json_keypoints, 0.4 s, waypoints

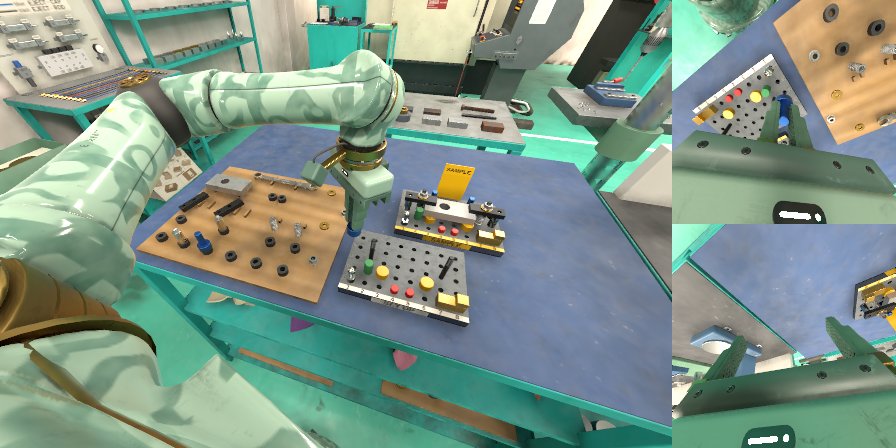R 533 -305 1059, 48 0 -87, 0 100 0, 110. L 443 187 1014, -1 1 -100, 50 87 0, 13. Base. Camera 156 44 1323, 59 38 -71, 54 -84 0
{"right": {"points": [475.0, -305.3, 1164.1, 532.9, -369.9, 1058.9, 533.2, -239.9, 1059.4]}, "left": {"points": [444.0, 186.0, 1134.1, 451.3, 201.4, 1014.2, 434.9, 172.6, 1014.1]}, "base": [0.0, 0.0, 0.000]}

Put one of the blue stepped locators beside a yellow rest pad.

{"right": {"points": [474.7, -305.5, 1164.2, 532.8, -370.0, 1058.9, 533.0, -240.0, 1059.6]}, "left": {"points": [514.1, 72.6, 1107.1, 519.4, 81.5, 987.1, 509.5, 64.1, 987.1]}, "base": [-0.1, -0.1, 0.000]}
